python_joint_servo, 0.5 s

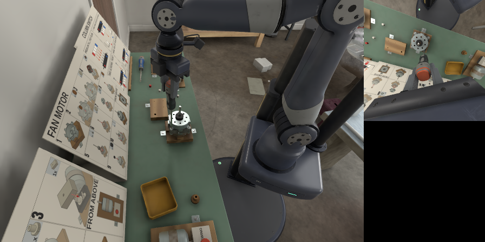R joints 77 17 78 0 86 130, 154 -397 256, 0 0 -100, 45 89 0, 30. Torso joints 442. Base. Camera 592 -210 652, -63 -20 -75, -36 93 5
arm.servo_j([1.337, 0.291, 1.356, -0.002, 1.496, 2.272])
arm.gripper.move(0.030)
torso.move(0.442)
base.move(0.000, 0.000, 0.000)

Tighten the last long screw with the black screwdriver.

arm.servo_j([1.340, 0.293, 1.350, 0.000, 1.501, 2.371])
arm.gripper.move(0.021)
